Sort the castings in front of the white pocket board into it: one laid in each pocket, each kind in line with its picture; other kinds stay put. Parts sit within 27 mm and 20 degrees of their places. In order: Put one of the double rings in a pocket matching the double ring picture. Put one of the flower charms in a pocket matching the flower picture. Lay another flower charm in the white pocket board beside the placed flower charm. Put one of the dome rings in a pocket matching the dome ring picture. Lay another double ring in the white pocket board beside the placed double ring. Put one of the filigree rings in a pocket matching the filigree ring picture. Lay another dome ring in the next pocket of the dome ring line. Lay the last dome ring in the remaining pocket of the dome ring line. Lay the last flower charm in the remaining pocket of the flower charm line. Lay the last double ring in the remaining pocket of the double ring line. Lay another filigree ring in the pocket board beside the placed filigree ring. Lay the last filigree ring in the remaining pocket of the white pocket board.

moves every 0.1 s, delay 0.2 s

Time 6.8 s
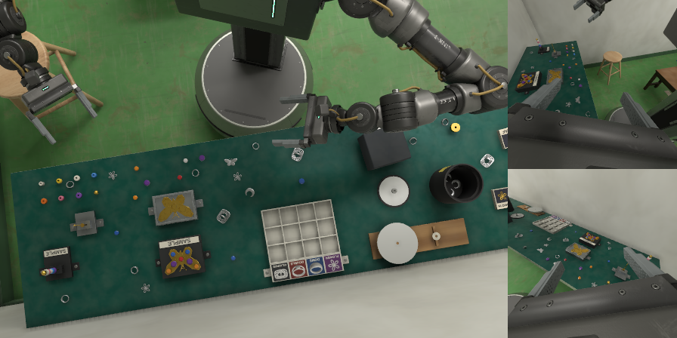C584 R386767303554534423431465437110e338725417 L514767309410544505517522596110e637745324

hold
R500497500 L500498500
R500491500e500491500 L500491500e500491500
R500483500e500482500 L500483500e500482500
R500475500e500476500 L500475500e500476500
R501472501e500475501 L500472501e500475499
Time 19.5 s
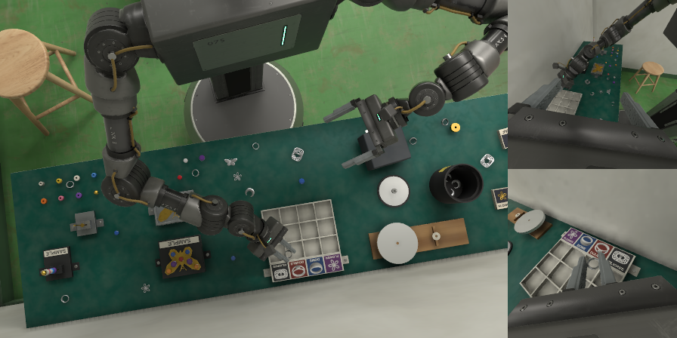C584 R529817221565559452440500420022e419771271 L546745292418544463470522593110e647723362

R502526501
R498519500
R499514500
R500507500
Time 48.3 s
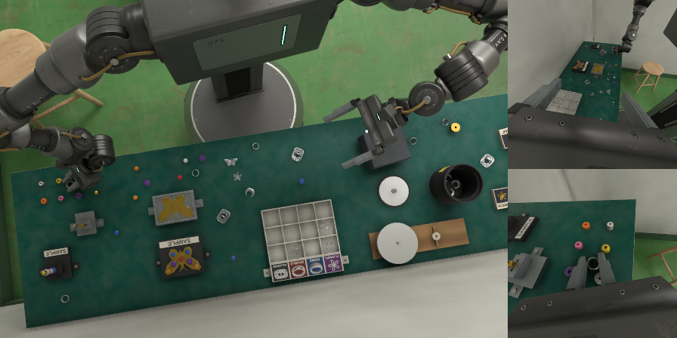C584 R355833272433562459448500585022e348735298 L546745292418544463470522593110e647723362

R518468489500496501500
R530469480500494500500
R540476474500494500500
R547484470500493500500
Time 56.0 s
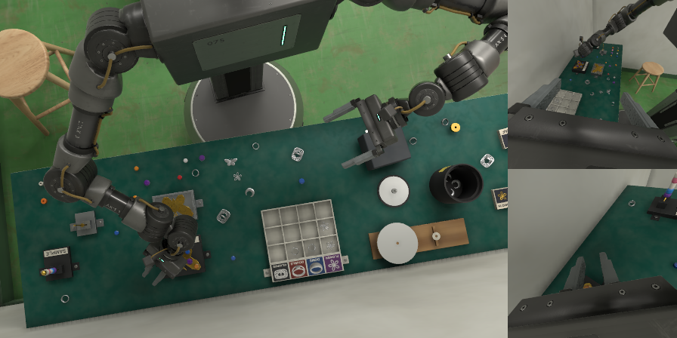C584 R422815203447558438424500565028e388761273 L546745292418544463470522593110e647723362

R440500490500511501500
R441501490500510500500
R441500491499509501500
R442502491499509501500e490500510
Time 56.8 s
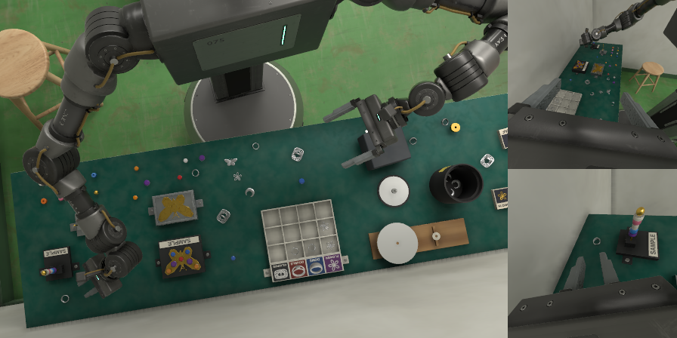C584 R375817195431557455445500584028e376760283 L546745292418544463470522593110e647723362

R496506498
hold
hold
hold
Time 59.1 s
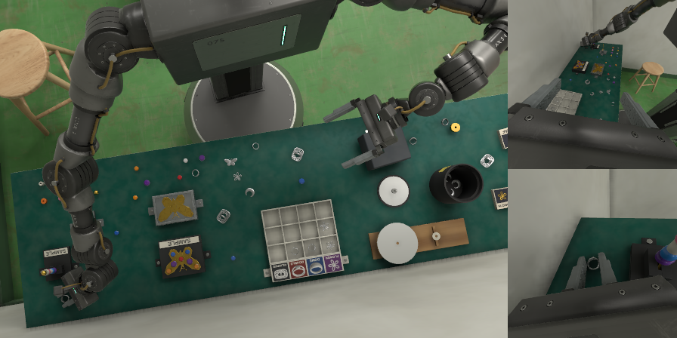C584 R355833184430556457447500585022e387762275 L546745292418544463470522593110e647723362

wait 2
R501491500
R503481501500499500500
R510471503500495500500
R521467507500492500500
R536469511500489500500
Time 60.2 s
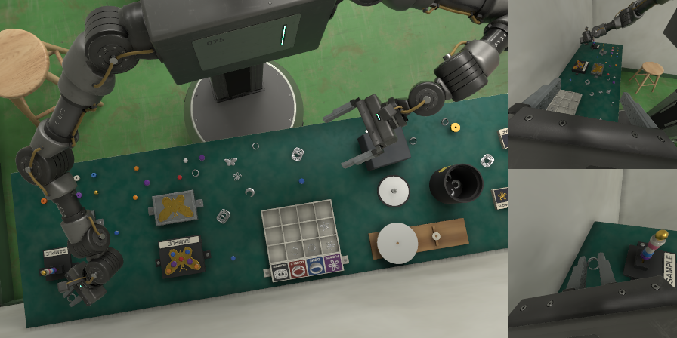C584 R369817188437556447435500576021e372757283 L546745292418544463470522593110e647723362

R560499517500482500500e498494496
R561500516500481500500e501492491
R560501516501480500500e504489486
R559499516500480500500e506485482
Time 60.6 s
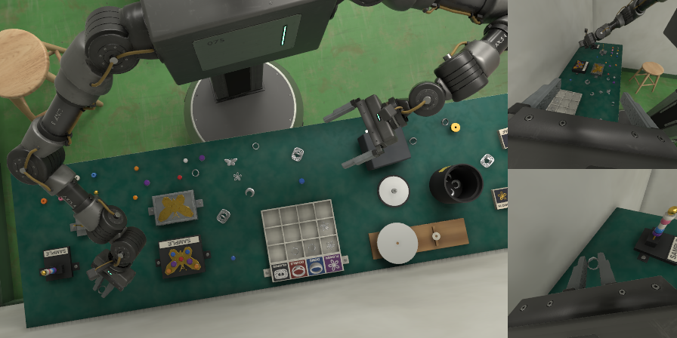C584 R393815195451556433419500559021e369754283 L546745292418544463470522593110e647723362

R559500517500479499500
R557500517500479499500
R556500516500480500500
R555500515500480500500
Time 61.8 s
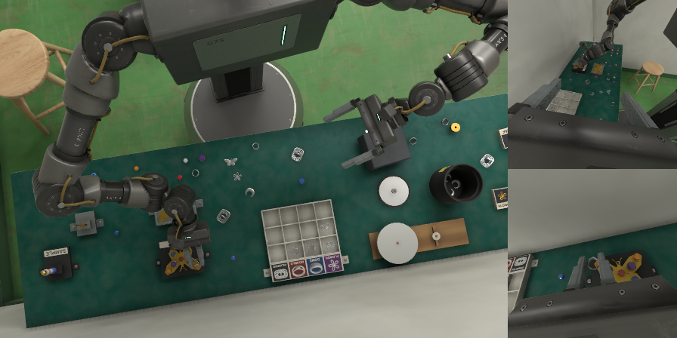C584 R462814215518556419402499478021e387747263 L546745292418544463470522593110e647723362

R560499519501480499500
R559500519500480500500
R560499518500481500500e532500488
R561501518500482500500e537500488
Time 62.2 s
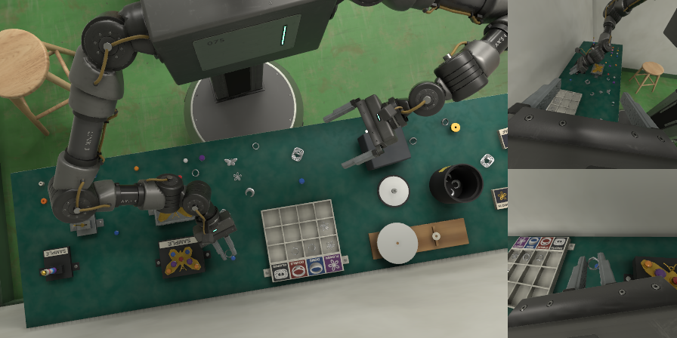C584 R486814221540557428412500452021e396749260 L546745292418544463470522593110e647723362

R560503518500483500500e539501490
R558507519500484500500
R556511518500486500500
R545518514501489500500
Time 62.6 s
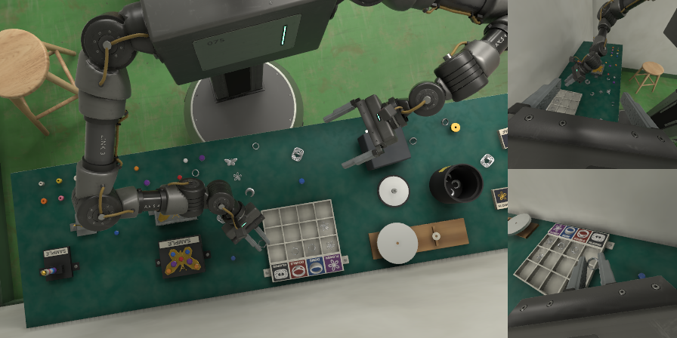C584 R511815229557556440428500431021e410750255 L546745292418544463470522593110e647723362

R533524510501491500500
R517527506500494500500
R506526503
R499521500
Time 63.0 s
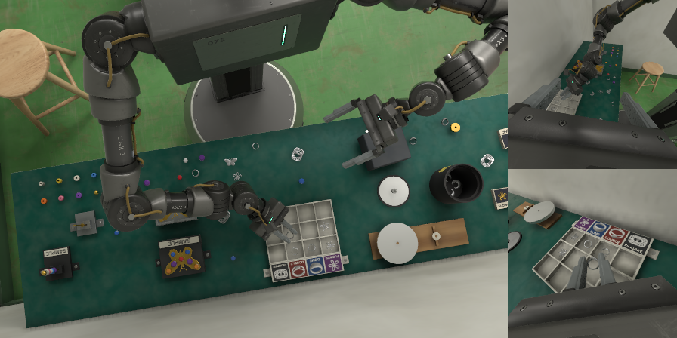C584 R530821234566557451440500420021e425754256 L546745292418544463470522593110e647723362

R499515500
R499508500
hold
hold
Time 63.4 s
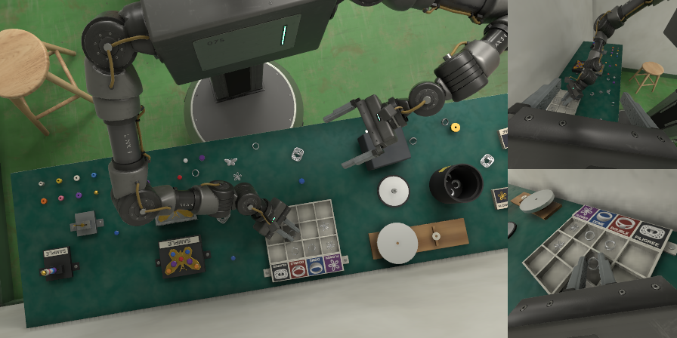C584 R531830235567557452442500418021e429759259 L546745292418544463470522593110e647723362

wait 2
R500500500
R500500500500500500510
R500500500500500500506
hold
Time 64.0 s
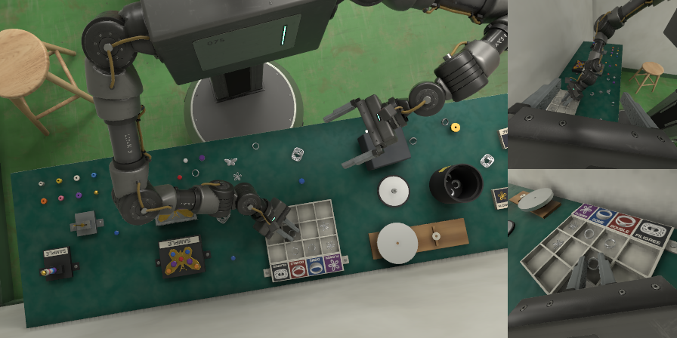C584 R531831235567557452442500418021e429759259 L546745292418544463470522593110e647723362

hold
R500496500
R500488500
R499480503500499500500
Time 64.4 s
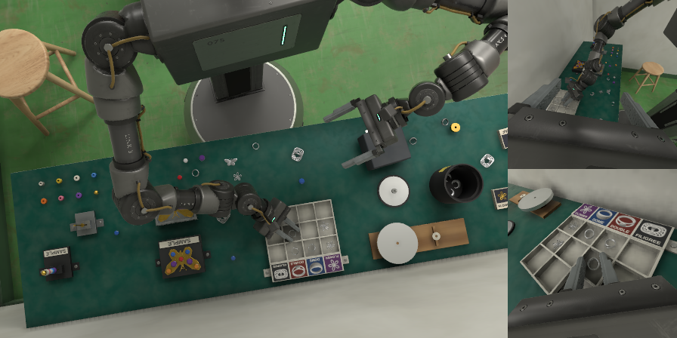C584 R531831235567557452442500418027e429759259 L546745292418544463470522593110e647723362

R497474509500498500500
R492475521501496500500e486486491
R487479534501495501500
R482485545501492501500
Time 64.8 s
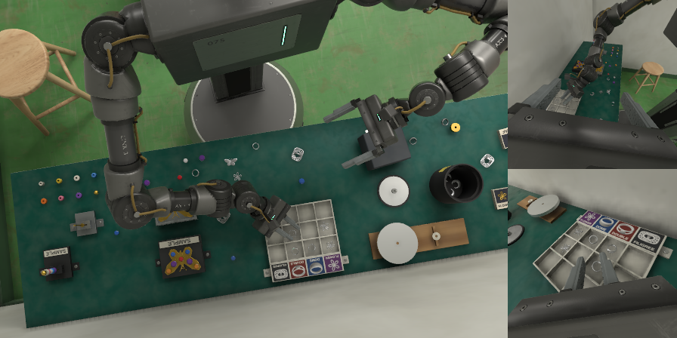C584 R531823237568557453443500418027e426755257 L546745292418544463470522593110e647723362

R480489551500491501500
R479493552500490501500
R480495553501489501500e482504506
R480496553501489501500e483506508
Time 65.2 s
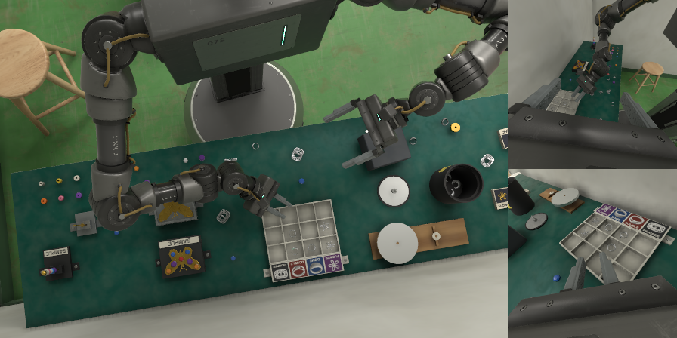C584 R523817256572558461453500412027e418753256 L546745292418544463470522593110e647723362

R480496553501490501500e483511511
R482499549500492501500e485515514
R486502541500494501500
R492507531500495500500
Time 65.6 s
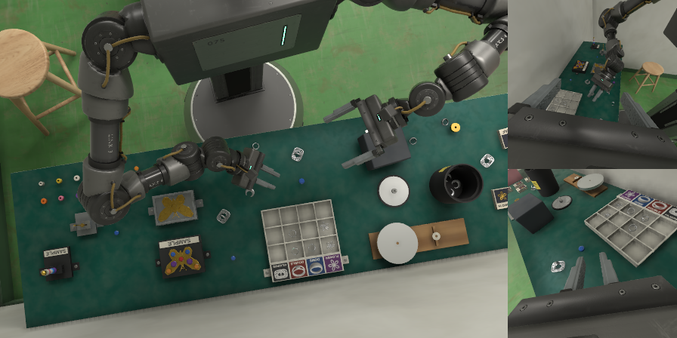C584 R515815277575560473466500406027e410756259 L546745292418544463470522593110e647723362

R499512517500497500500
R503512507500498500500
hold
hold
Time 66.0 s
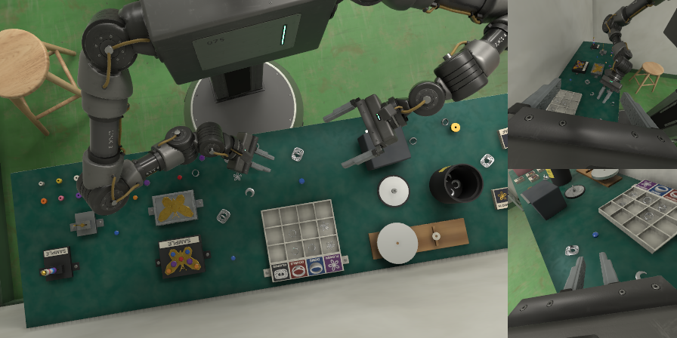C584 R513818288576560477471500404027e407762265 L546745292418544463470522593110e647723362

hold
R506502502500500500506
R515504506
R527509510500499500500
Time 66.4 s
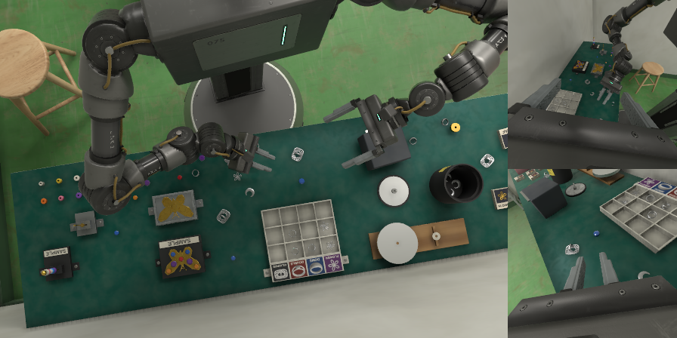C584 R513819288576560477472500404027e408763265 L546745292418544463470522593110e647723362

R535512513e536513504
R538515514500499500500e540514506
R536517515
R527517512500499500500
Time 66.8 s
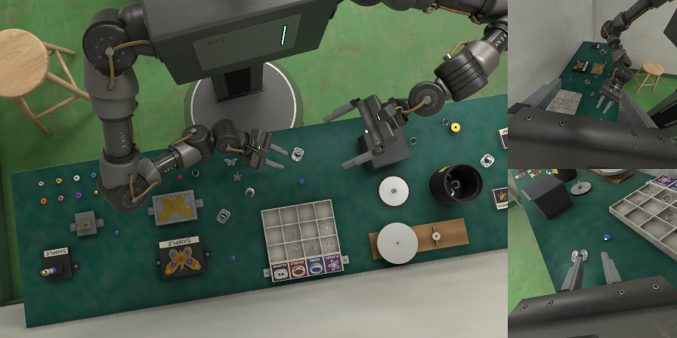C584 R525823292577560478473500404033e418767267 L546745292418544463470522593110e647723362

R518514508
R510511505
R506509503
R503505501
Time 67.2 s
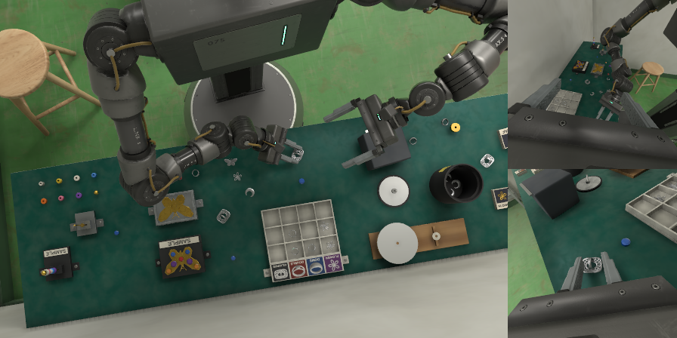C584 R535830296577560479474500403033e430772271 L546745292418544463470522593110e647723362

hold
R500500500
R500500500
hold
R500500500500500500467
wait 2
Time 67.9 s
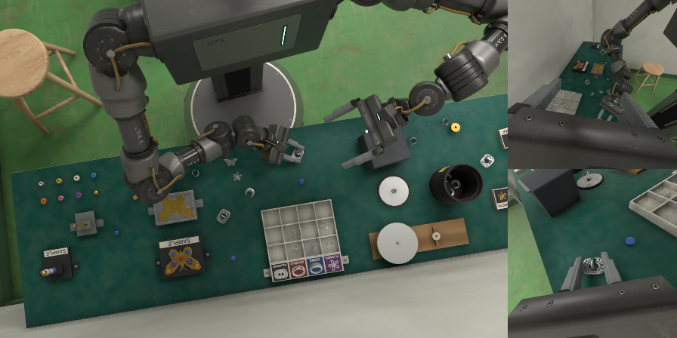C584 R536831297577560479474500403033e432773272 L546745292418544463470522593110e647723362

hold
hold
hold
hold
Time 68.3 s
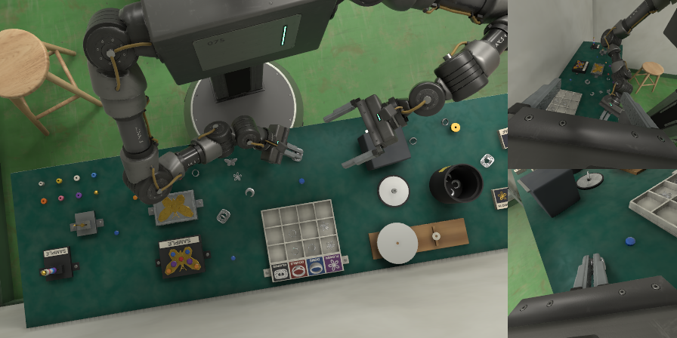C584 R536831297577560479474500403006e432773272 L546745292418544463470522593110e647723362

hold
R500492500
R499483497500502500500
R497474488500505500500
R495471476500509500500
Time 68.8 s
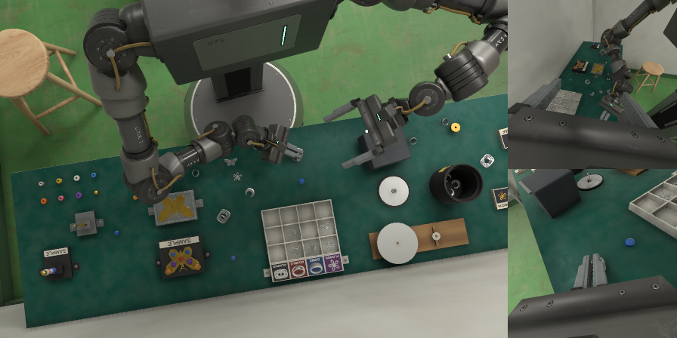C584 R536829297577560479474500403005e432773272 L546745292418544463470522593110e647723362

R492475461500513500500e492486486
R490482450500516500500
R489489444500518500500
R489494444500519500500
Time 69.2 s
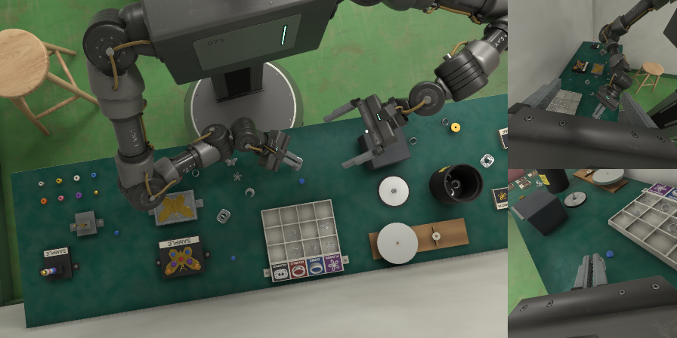C584 R534819285573560468461500408005e429769268 L546745292418544463470522593110e647723362

R488497447500520500500
R488498448500520500500
R489499449500520500500
R489499448500519500500
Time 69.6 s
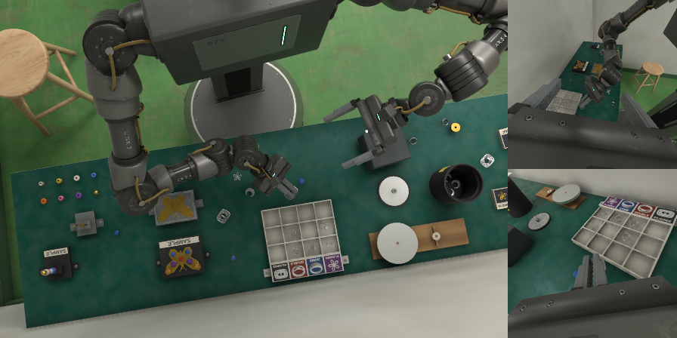C584 R529817263562561450438500422005e425766265 L546745292418544463470522593110e647723362

R488499446499520500500
R487500445499519500500
R488503444500518500500
R488507446500516500500
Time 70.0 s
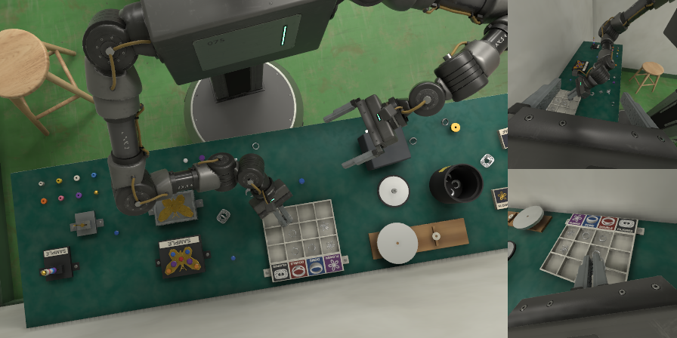C584 R524817242546560435419500442005e425766265 L546745292418544463470522593110e647723362

R490513456500513500500
R493517468500510500500
R497521483
R499522495
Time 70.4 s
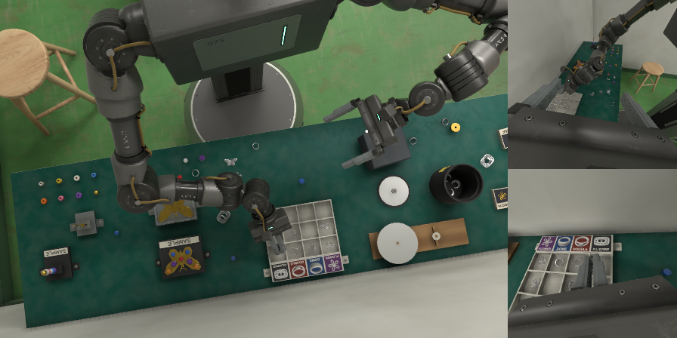C584 R520820221532561427408500460005e427768266 L546745292418544463470522593110e647723362

R500519501
R500514501
R500508500
hold
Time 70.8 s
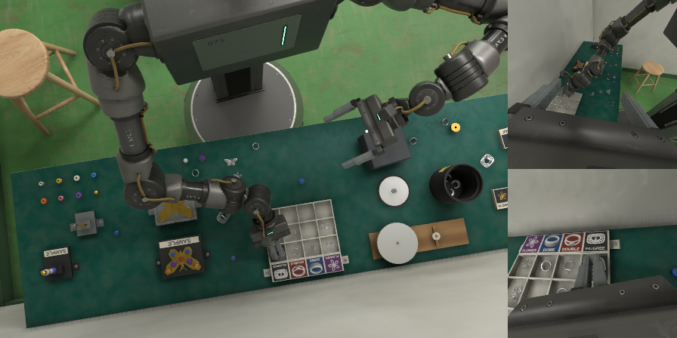C584 R519828219530560426407500463005e430770269 L546745292418544463470522593110e647723362

hold
R500499501
hold
R500500500500500500517 L500500500500500500460
L500500500500500500460
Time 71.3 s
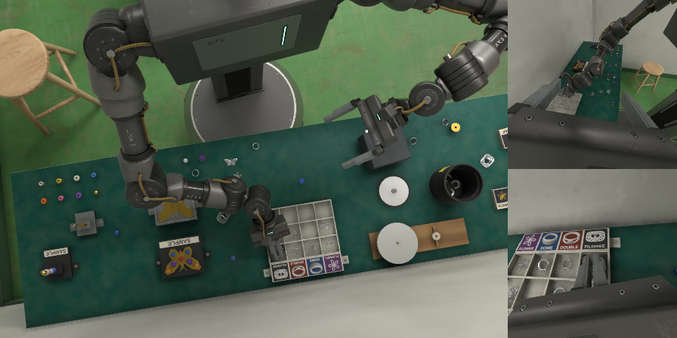C584 R519830219530561426407500463005e431771269 L546745292418544463470522593110e647723362

R500500500 L500500500500500500460
hold
L499500500500500500460
L499500500500500500460
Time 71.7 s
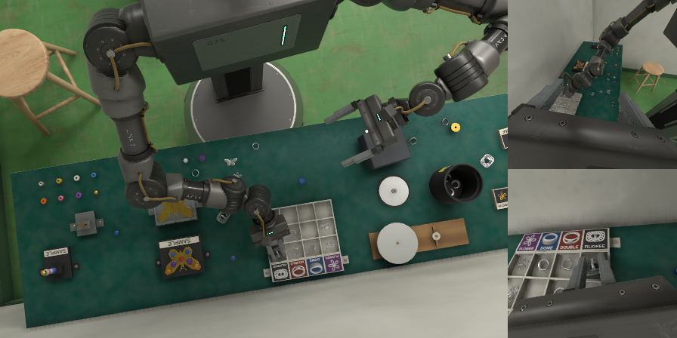C584 R519830219530561426407500463022e431771269 L546745292418544463470522593095e647723362

L500500500500500500472
hold
hold
hold
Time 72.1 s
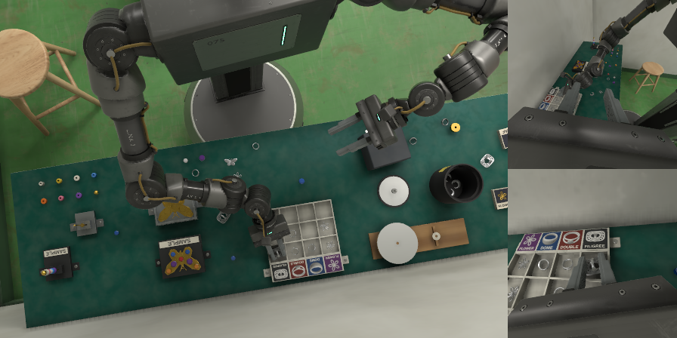C584 R519830219530561426407500463022e431771269 L546745292418544463470522593038e647723362

R500495500 L503502500
R500487500 L509507501500498500500
R497477499 L518514502501496499500
R492468498 L528521503502494499500
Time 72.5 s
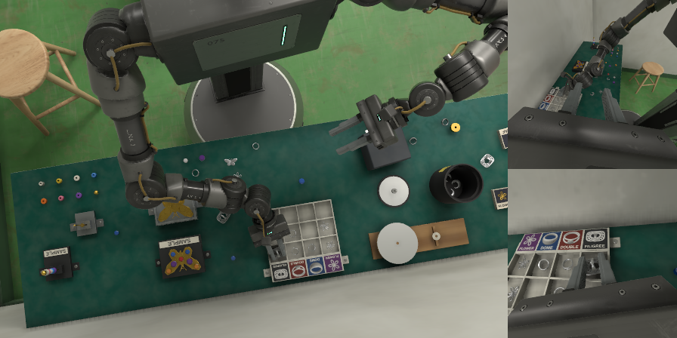C584 R519829219530561426407500463022e431770269 L547745292418544463470522593038e647723362

R481464495499499500500 L536527503502491499500
R467467492e460491496 L541531503503488499500
R455473488500498500500 L543534505504486499500
R449480487500498500500 L543535506504485499500
